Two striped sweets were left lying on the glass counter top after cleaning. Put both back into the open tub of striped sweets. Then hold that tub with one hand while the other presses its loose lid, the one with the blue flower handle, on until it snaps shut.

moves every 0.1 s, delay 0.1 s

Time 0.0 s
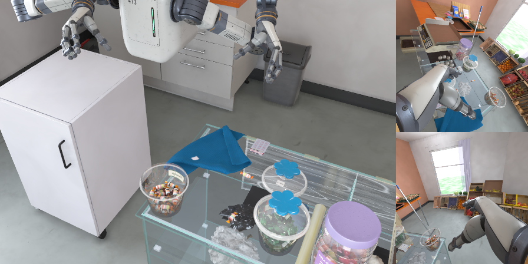C539 R426629499549564441446469422096t515488623i521606624m504606625r487607622l472604602e357630571 L539640496439563451427481566096t515512623i521394624m504394625r487393622l472396602e554662577

hold
R500502500 L500502500
R500507500e500507500 L500507500e500507500
R500514500e500514500 L500514500e501514499
R500520500e500520500 L500520500e501520499
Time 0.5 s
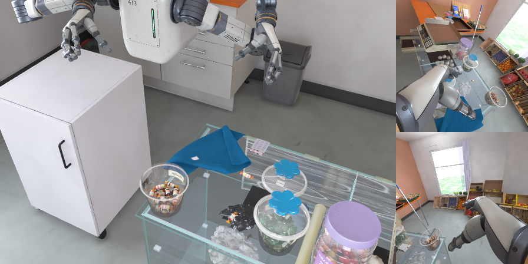C539 R426632499549564441446469422096t515488623i521606624m504606625r487607622l472604602e357632571 L539643496439563451427481566096t515512623i521394624m504394625r487393622l472396602e554663577

R500524500e500524500 L500524500e499523501
R500528500e500526501 L500528500e497526503
R500526500e500525501 L500526500e497525502
R500521500e500521500 L500521500e500521500
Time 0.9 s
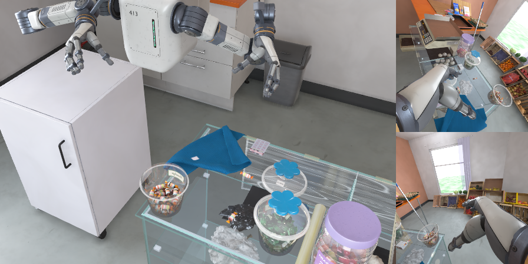C539 R426644499550564441446469422096t515488623i521606624m504606625r487607622l472604602e356644571 L539655496439562451427481566096t515512623i521394624m504394625r487393622l472396602e553676578

R500520500e500520500 L500520500e501520500
R500521500e500521500 L500521500e501521499
R500521500e500522500 L500521500e500522499
R500521500e500521500 L500521500e500521500
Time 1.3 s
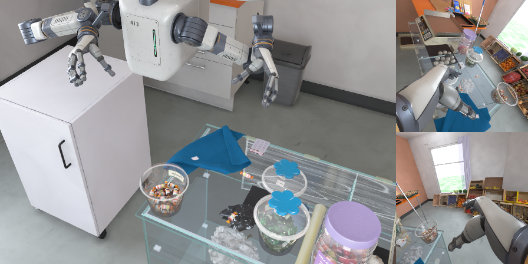C539 R426652499550564441446469422096t515488623i521606624m504606625r487607622l472604602e356651571 L539663496439563451427481566096t515512623i521394624m504394625r487393622l472396602e553683578

R500521500e500521500 L500521500e500521500
R500520500e500520500 L500520500e500520500
R500519500e500519500 L500519500e500519500
R500516500e500518499 L500516500e502517498
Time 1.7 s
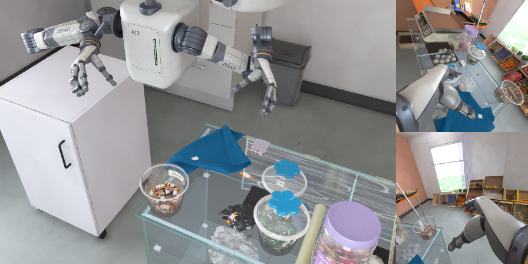C539 R426662499549564441446469422096t515488623i521606624m504606625r487607622l472604602e356662571 L539673496439563451427481566096t515512623i521394624m504394625r487393622l472396602e553694578

R500509500e501511499 L500509500e504511496
hold
hold
hold
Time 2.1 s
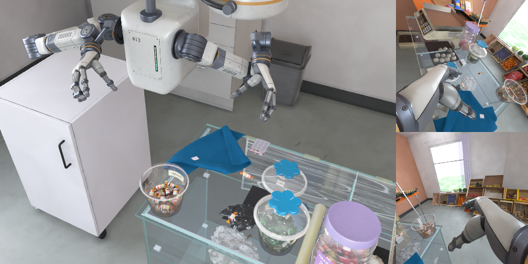C539 R426664499549564441446469422096t515488623i521606624m504606625r487607622l472604602e357665571 L539675496439563451427481566096t515512623i521394624m504394625r487393622l472396602e554696577

hold
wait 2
R500500500 Li498500500m500512501r500507501l500501500
Li496500500m500543488r500533498l502518507
Li495500500m501558464r502561474l505549500
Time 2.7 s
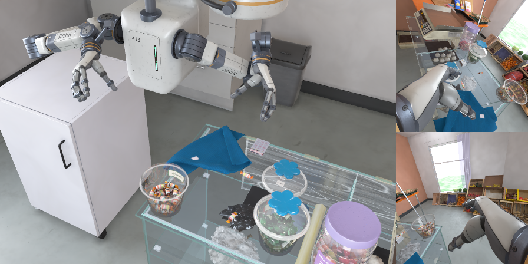C539 R426664499549564441446469422096t515488623i521606624m504606625r487607622l472604602e357665571 L539675496439563451427481566096t515512623i521394624m504397626r487395622l472396603e554697577

Lm502541455r502553453l507561474
Li498500500m502517467r504527453l505541452
Lm501504487l503514463
Lm500502493r500501492l500500483
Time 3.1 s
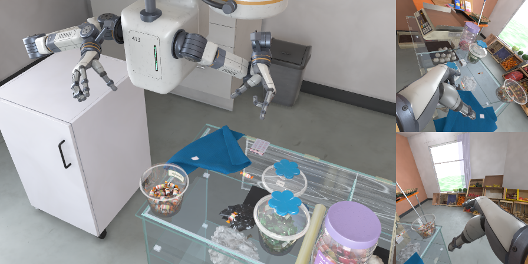C539 R426664499549564441446469422096t515488623i521606624m504606625r487607622l472604602e357665571 L539675496439563451427481566072t515512623i516395624m506455579r490460573l479462569e554697577

Lr500500498
L499502496t500490501i500510501m500500497r500500496l500499497
L498507489500499499500t500488501i500511501
L496513479501498497500t500487500i500513499
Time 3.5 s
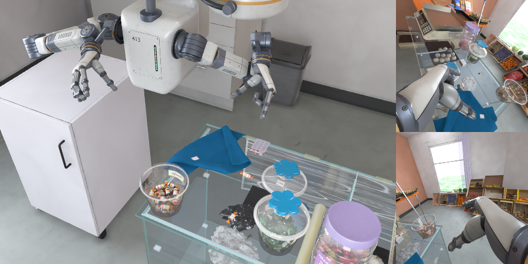C539 R426664499549564441446469422096t515488623i521606624m504606625r487607622l472604602e357665571 L539676495440563451427481565062t515506624i515402625m506457574r490460567l478461560e554697576

L493520469502496496500t500490496i500513489
L492524461502495495500t500489490i500515483
L491525457502494494500t501488484i501511486
L491526455503494493500t501490486i502510493
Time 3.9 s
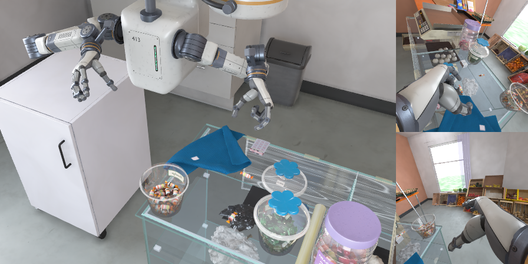C539 R426664499549564441446469422096t515488623i521606624m504606625r487607622l472604602e357665571 L536685481447568449422484561036t516490617i516421611m506456574r490460566l478461560e557693570

L490527454503493492500t501488492i501508498e507486464
L491527454503493492500t499498498i500500499
L491526454502493492500t500497499i500502500
L491528455503493493500t500498500
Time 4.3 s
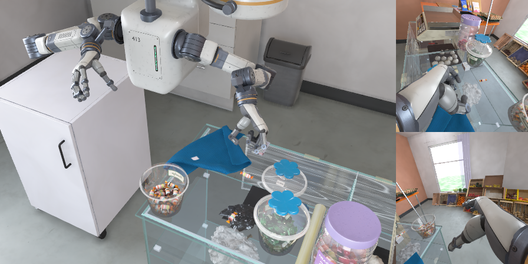C539 R426664499549564441446469422096t515488623i521606624m504606625r487607622l472604602e357665571 L533695463458574448416490554022t517479607i517429607m506456574r490460566l478461560e559688558

L491529456503493493500
L492528460502494494500t500498500i500500501
L493526467501495495500t500498499i500502499m500500499l501500499
L496521477501496496500t500498500i500501500m501500500l501500500
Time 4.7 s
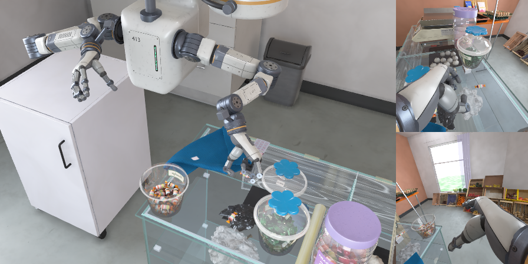C539 R426664499549564441446469422096t515488623i521606624m504606625r487607622l472604602e357665571 L529709443471581448411497545019t516477606i517430608m506456574r490460566l478461560e557670535

L498516486501497497500i500502499m500500499
L498510493i500499500m500500501
L499506497500499500500i500499500
L500502498
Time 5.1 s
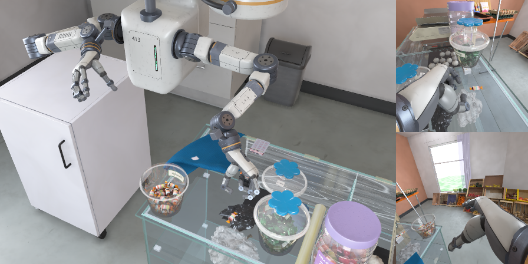C539 R426664499549564441446469422096t515488623i521606624m504606625r487607622l472604602e357665571 L528715438476582448410500543017t516476607i517431607m506456574r490460566l479461560e555663529

hold
hold
L498504495
L496509489
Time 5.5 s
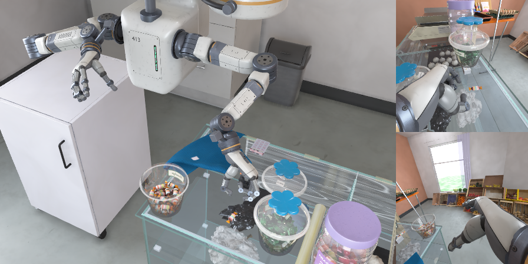C539 R426664499549564441446469422096t515488623i521606624m504606625r487607622l472604602e357665571 L528715437476582448409500542017t516475607i517430607m506456575r490460566l479461560e553661527

L495512482
L495514478
L496515481
L496515486
